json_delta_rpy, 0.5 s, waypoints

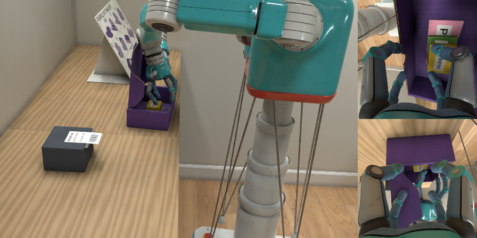R 430 -128 908, -6 68 -73, -67 51 53, 62, tips 0 -37 123, 38 0 123, 0 38 123, -36 0 123. L 379 -8 870, -27 0 -96, 68 71 -20, 62, tips 0 38 123, 38 0 123, 0 -37 123, -38 0 123. Base. Camera 210 1267 1433, 8 -89 -45, -99 -12 6

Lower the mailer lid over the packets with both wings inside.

{"right": {"position": {"x": 0.0, "y": -4.4, "z": 0.1}, "rotation": {"roll": -1.6, "pitch": -0.1, "yaw": 0.3}, "grip": 0.50, "thumb": {"thumb_x": 0.0, "thumb_y": -0.2, "thumb_z": 0.0}, "index": {"index_x": 0.3, "index_y": 0.0, "index_z": 0.0}, "middle": {"middle_x": 0.0, "middle_y": 0.5, "middle_z": 0.3}, "ring": {"ring_x": -1.5, "ring_y": 0.0, "ring_z": 0.7}}, "left": {"position": {"x": -0.7, "y": 1.0, "z": -12.2}, "rotation": {"roll": 0.2, "pitch": -1.1, "yaw": 0.4}, "grip": 0.51, "thumb": {"thumb_x": 0.0, "thumb_y": 0.4, "thumb_z": 0.5}, "index": {"index_x": -0.8, "index_y": 0.0, "index_z": 1.8}, "middle": {"middle_x": 0.0, "middle_y": -1.3, "middle_z": 1.5}, "ring": {"ring_x": -0.4, "ring_y": 0.0, "ring_z": 0.2}}, "base": {"forward": -0.1, "left": 0.0, "turn_left": 0.0}}
